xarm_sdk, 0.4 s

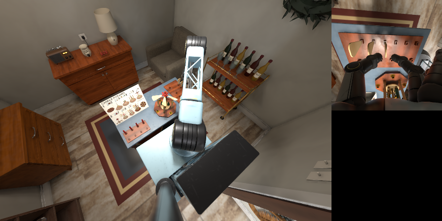R 635 -560 169, -6 3 -100, -100 -3 6, 23, tips 0 -25 175, 30 125 157, 0 22 178, -30 124 157. Camera -5 166 1151, 40 -28 -87, -57 -82 0
arm.set_servo_cartesian([635.3, -560.4, 168.6, 176.4, 1.6, -88.2])
arm.set_gripper_position(131)
arm.move_thumb(0.0, -24.5, 175.3)
arm.move_index(30.3, 124.5, 157.0)
arm.move_middle(0.0, 22.2, 177.9)
arm.move_ring(-30.3, 124.3, 157.1)

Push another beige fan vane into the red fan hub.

arm.set_servo_cartesian([636.4, -561.4, 165.7, 176.0, 0.1, -88.4])
arm.set_gripper_position(130)
arm.move_thumb(0.0, -24.1, 175.3)
arm.move_middle(0.0, 21.6, 177.8)
